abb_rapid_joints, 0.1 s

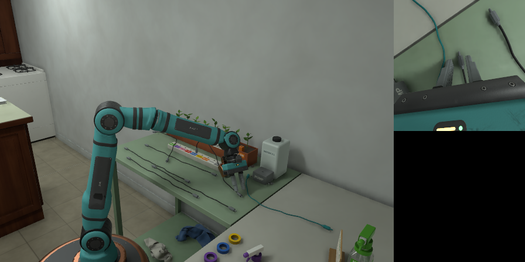R joints 25 6 104 -32 65 -91, 621 -383 39, -10 -49 -87, -98 19 0, 27. Base. Camera -296 -1232 816, 57 73 -37, 79 -61 1
MoveAbsJ [25.2,6.3,104.2,-32.2,65.3,-91.5], vmax, fine, tool0;
g_MoveTo 27.3;
Set_base [0.0,0.0,0.0];

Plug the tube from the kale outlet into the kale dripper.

MoveAbsJ [25.3,6.8,105.8,-32.6,63.4,-90.4], vmax, fine, tool0;
